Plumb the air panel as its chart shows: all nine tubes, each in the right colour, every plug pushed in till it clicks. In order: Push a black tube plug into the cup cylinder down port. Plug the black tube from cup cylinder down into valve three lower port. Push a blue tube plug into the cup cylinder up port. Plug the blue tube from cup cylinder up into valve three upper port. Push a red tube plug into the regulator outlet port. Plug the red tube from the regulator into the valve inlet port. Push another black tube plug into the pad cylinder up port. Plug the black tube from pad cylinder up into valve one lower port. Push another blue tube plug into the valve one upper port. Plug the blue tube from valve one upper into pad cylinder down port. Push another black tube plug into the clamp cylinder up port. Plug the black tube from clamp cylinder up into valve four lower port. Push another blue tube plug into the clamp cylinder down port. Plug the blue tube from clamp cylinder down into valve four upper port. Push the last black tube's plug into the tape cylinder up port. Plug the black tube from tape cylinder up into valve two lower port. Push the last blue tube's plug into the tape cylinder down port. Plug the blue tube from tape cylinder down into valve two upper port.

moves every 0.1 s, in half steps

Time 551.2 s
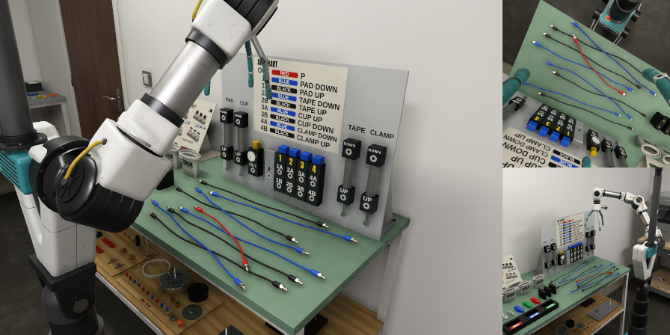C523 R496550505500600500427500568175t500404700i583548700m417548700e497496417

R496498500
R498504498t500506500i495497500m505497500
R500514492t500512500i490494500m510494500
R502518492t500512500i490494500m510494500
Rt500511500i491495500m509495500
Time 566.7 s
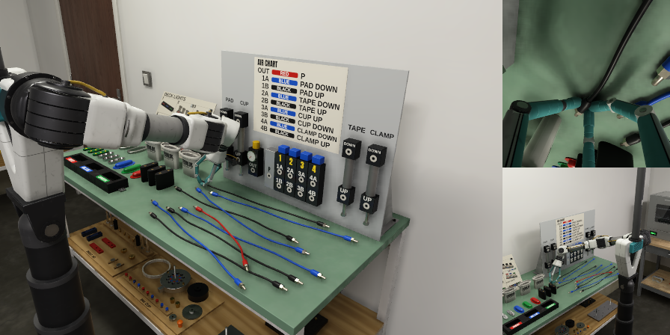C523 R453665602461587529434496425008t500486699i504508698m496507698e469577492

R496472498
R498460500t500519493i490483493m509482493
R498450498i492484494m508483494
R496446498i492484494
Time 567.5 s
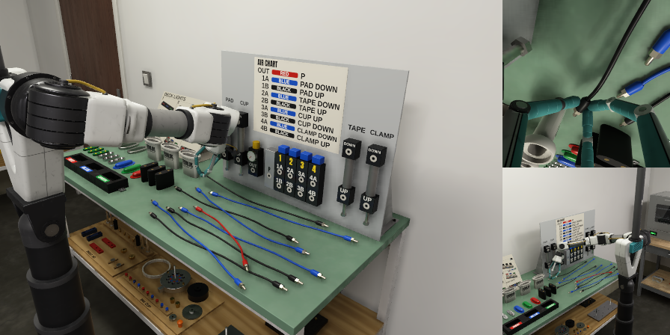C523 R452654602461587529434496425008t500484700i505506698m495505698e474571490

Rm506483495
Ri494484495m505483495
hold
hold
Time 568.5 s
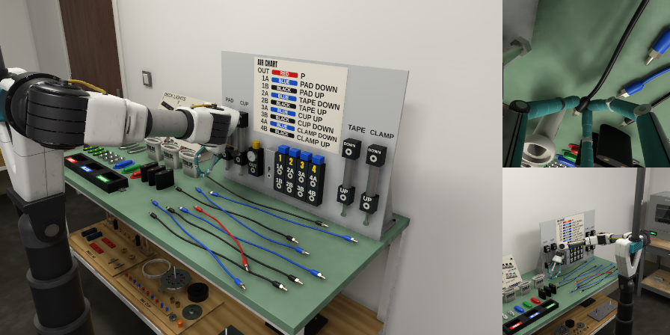C523 R452655602461587529434496425008t500484700i505505698m495505698e474571490

hold
hold
R482484484500504498500
R468470466500510498500
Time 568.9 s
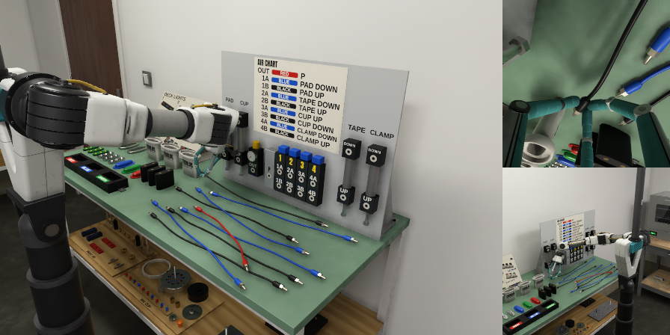C523 R451654601462587529434496425008t500484700i505505698m495505698e475571490

R447452447500524498500e573468435
R437442431498536500500
R427436423498544500500
R425434421498548500500
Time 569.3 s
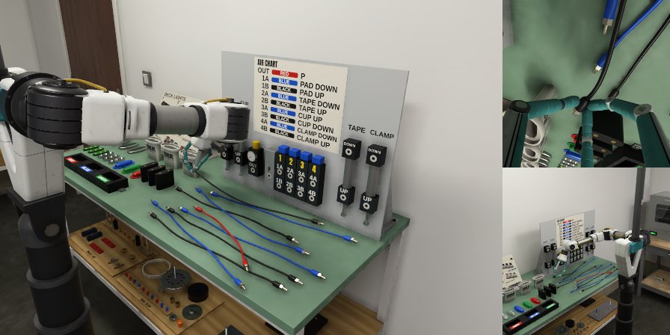C523 R443645590469588536420497440008t500484700i505505698m495505698e487565478

R429430421498550500500
R439422425498550500500
R457416427498550500500t500525491i493483494m505483495
R475408430498550500500
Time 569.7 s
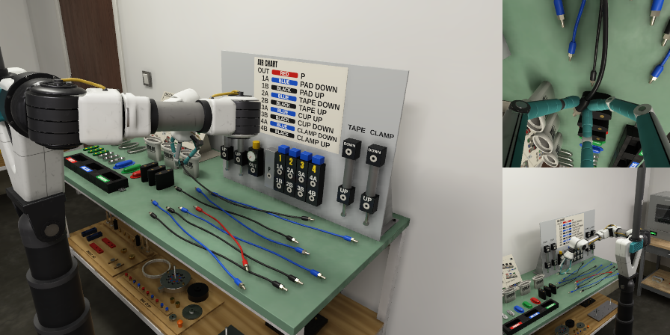C523 R435632578481588543406497465008t500484700i505505698m495505698e494559470

R497404436498550500500t500527489i491481492m507481493
R513402442498550500500t500529488i488479491m510479492
R523402446498550500500t500531487i487478490m511478491e520442470
R527400448498550498500m510478491e516440474
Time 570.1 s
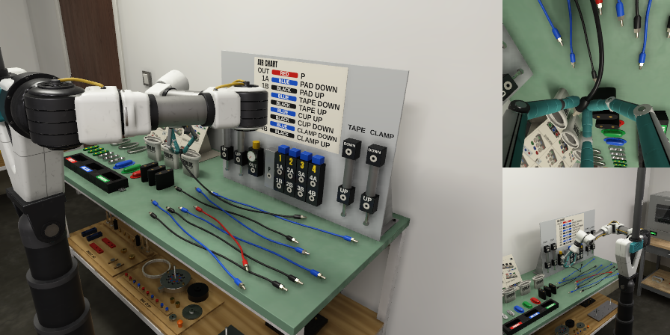C523 R438616569494589546400497494007t500484699i505505698m495505698e498552464

R529402448496552498500i488478490e514434476
R529400450496550498500
R535404455496550498500
R544406467498550498500i489477491m509478492
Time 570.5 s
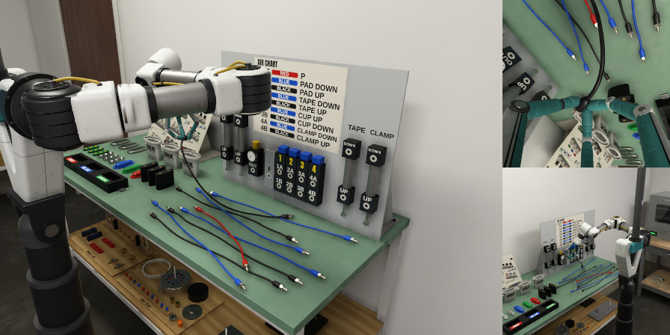C523 R445600560508589544403498523007t500484699i505505698m495505698e500541461

R558422493498550498500
R570440521498550498500t500524491i495484495m503484496
R577470553496550498500
R577492575496550498500
